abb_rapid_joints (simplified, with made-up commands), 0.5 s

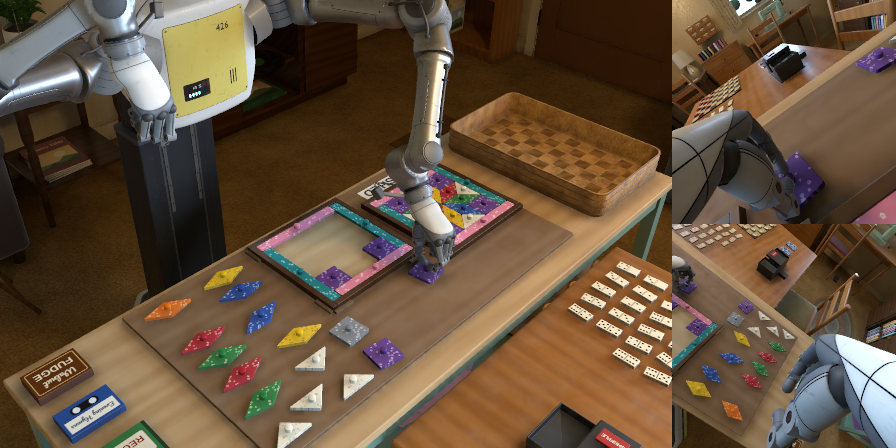R joints 64 88 -17 128 111 -110 61, 445 -352 452, -37 0 -93, 93 0 -37, 11, tips 17 31 122, 18 70 123, 7 47 80, -10 44 71. L joints 91 41 -116 85 -132 32 -84, 699 123 26, 4 -9 -99, -100 9 -5, 0, tips 18 -39 122, 19 -62 123, 7 -47 78, -11 -44 69. Torso joints 710. Base. Camera 1460 -905 1092, -57 56 -60, 70 71 0
T_ROB_R: MoveAbsJ [64.1,88.1,-17.4,127.6,110.7,-110.0,60.8], v10, fine, tool0;
T_ROB_R: g_MoveTo 10.7;
T_ROB_R: Set_thumb [16.6,31.5,122.0];
T_ROB_R: Set_index [17.9,70.1,123.5];
T_ROB_R: Set_middle [6.6,46.8,80.4];
T_ROB_R: Set_ring [-10.3,43.8,71.3];
T_ROB_L: MoveAbsJ [91.2,40.7,-115.6,85.1,-132.4,32.1,-83.9], v10, fine, tool0;
T_ROB_L: g_MoveTo 0.0;
T_ROB_L: Set_thumb [17.8,-39.3,122.0];
T_ROB_L: Set_index [19.2,-61.7,123.0];
T_ROB_L: Set_middle [7.3,-47.4,77.8];
T_ROB_L: Set_ring [-11.1,-43.8,69.2];
Set_torso [709.7];
Set_base [0.0,0.0,0.0];

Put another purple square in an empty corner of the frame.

T_ROB_R: g_MoveTo 10.8;
T_ROB_R: Set_thumb [16.3,31.1,121.8];
T_ROB_R: Set_index [17.3,70.4,123.5];
T_ROB_R: Set_middle [6.4,46.8,80.8];
T_ROB_R: Set_ring [-10.3,43.8,71.2];
T_ROB_L: MoveAbsJ [92.6,41.4,-115.9,86.0,-131.0,32.1,-84.7], v30, fine, tool0;
T_ROB_L: Set_thumb [17.8,-44.1,121.3];
T_ROB_L: Set_index [19.3,-59.0,122.5];
T_ROB_L: Set_middle [7.3,-47.4,73.6];
T_ROB_L: Set_ring [-11.1,-44.8,66.2];
Set_base [0.0,-0.1,0.0];
